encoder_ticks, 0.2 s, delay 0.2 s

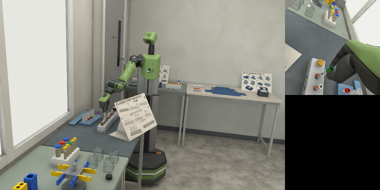R joints 48 22 59 -75 21, 687 -411 157, -2 -3 -100, 83 -56 0, 5, tips 15 32 124, 16 59 126, 7 45 63, -10 43 56. Torso joints 785. Base. Camera 2620 -275 803, -96 8 -25, 7 100 6
2597,2296,2717,1199,2288,5,15,32,124,16,59,126,7,45,63,-10,43,56,785,0,0,2048

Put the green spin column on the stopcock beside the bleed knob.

2589,2295,2706,1217,2292,0,16,45,120,18,46,121,7,45,63,-10,43,56,785,0,0,2048
